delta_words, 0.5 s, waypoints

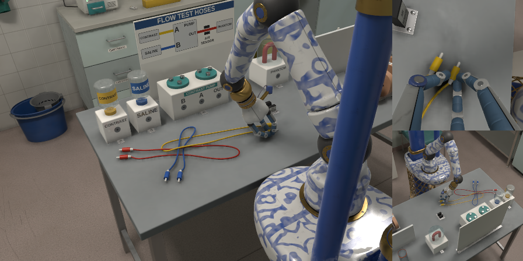R 200 706 988, 49 86 9, 18 0 -98, 7, tips 0 -24 146, 7 1 148, -3 1 146. Base. Camera 720, -4 57 82, 100 6 0

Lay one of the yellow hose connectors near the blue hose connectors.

R up 5 near 1 tipaway 0 open 32t500532482i460480458m536480462 B500500500
